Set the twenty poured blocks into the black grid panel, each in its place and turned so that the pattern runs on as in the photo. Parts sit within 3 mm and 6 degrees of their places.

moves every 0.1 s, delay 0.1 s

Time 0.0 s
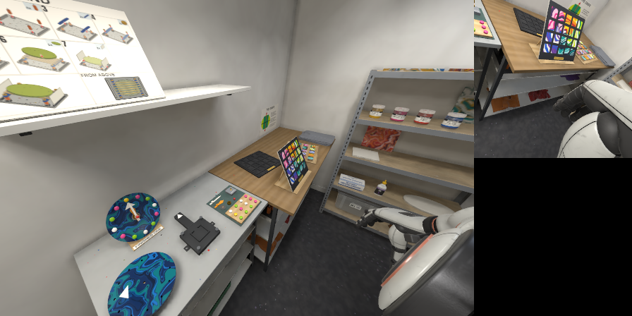C530 R625637337499600500502500600136t521485675i530648677m506649678r482650673l460647646e544536260

hold
B501499501
B502496502
R500500500 B504492504
B506487507
B509483510
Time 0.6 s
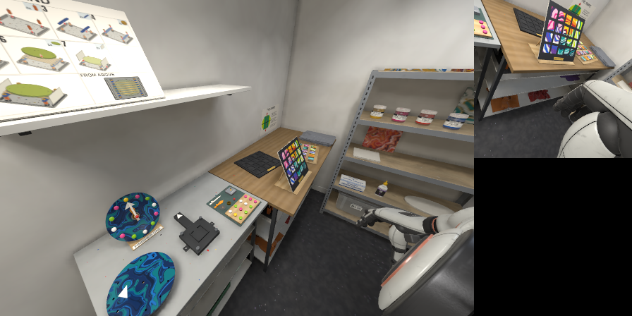C530 R625636337500600500502500600136t521484675i530648677m506649678r482650673l460647646e544536260

B511480512
B512476514
B514472516
B516468518
B519465520
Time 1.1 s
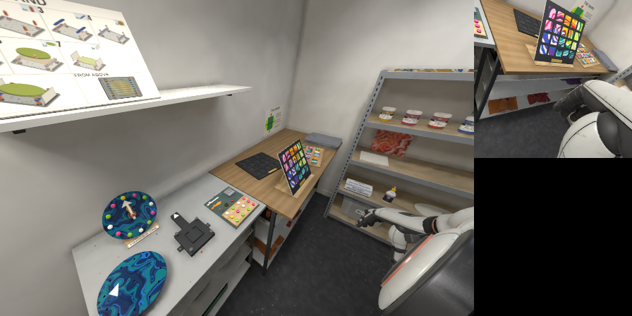C530 R625636337500600500502500600136t521484675i530648677m506649678r482650673l460647646e544536260

B520462522
B522459524
B524455526
B526452527
B527450529
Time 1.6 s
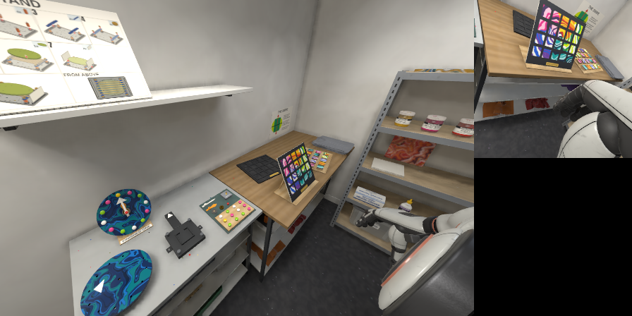C529 R625636337500600500502500600136t521484675i530648677m506649678r482650673l460647646e544536260

B528448530
R499499500 B529445532
B531442533
B532441535
B533440535
